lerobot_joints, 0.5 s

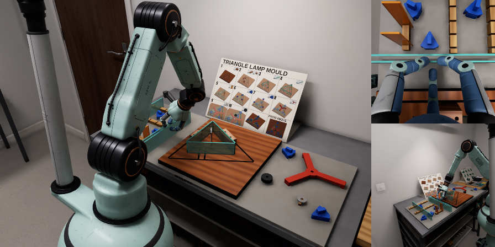R joints -7 25 120 60 41 -14, 404 199 89, 0 59 -81, 86 -41 -29, 19, tips 0 -17 146, 15 8 146, -16 9 146. Torso joints 291. Base. Camera -403 -551 756, 66 54 -52, 61 -79 -5
{"j1.pos": -7.1, "j2.pos": 24.7, "j3.pos": 119.8, "j4.pos": 60.0, "j5.pos": 41.0, "j6.pos": -13.6, "grip.pos": 13, "thumb_x.pos": 0.0, "thumb_y.pos": -17.2, "thumb_z.pos": 146.2, "index_x.pos": 15.3, "index_y.pos": 8.5, "index_z.pos": 146.2, "middle_x.pos": -15.7, "middle_y.pos": 8.6, "middle_z.pos": 146.3, "t1.pos": 291.2, "forward.pos": 0.0, "left.pos": 0.0, "turn_left.pos": 0.0}

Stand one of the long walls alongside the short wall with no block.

{"j1.pos": -6.5, "j2.pos": 25.4, "j3.pos": 119.8, "j4.pos": 60.5, "j5.pos": 40.9, "j6.pos": -14.8, "grip.pos": 13, "thumb_x.pos": 0.0, "thumb_y.pos": -17.2, "thumb_z.pos": 146.1, "index_x.pos": 15.4, "index_y.pos": 8.5, "index_z.pos": 146.2, "middle_x.pos": -15.8, "middle_y.pos": 8.6, "middle_z.pos": 146.3, "t1.pos": 291.2, "forward.pos": -0.1, "left.pos": -0.1, "turn_left.pos": 0.0}
